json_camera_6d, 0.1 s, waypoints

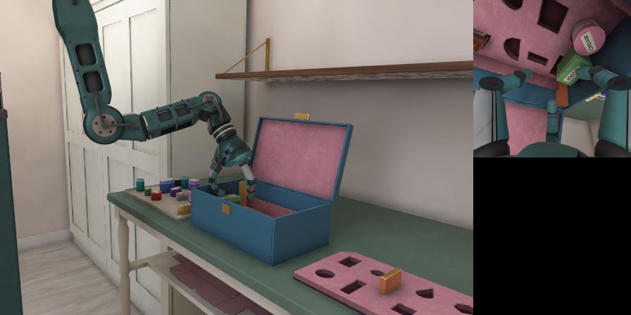R 12 87 1007, 21 88 43, -56 -25 79, 78, tips 0 -45 153, 45 26 148, -38 22 152. Base. Camera 349, 2 -99 -17
{"arm": {"position": [0.012, 0.087, 1.007], "rotation": [-0.803, 0.404, -0.439, -0.559, -0.251, 0.790], "gripper": 0.078, "thumb": [0.000, -0.045, 0.153], "index": [0.045, 0.026, 0.148], "middle": [-0.038, 0.022, 0.152]}, "base": [0.000, 0.000, 0.000]}

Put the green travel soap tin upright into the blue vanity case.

{"arm": {"position": [0.012, 0.090, 1.003], "rotation": [-0.851, 0.345, -0.397, -0.491, -0.251, 0.834], "gripper": 0.106, "thumb": [0.000, -0.052, 0.152], "index": [0.069, 0.040, 0.143], "middle": [-0.046, 0.027, 0.153]}, "base": [0.000, 0.000, -0.001]}
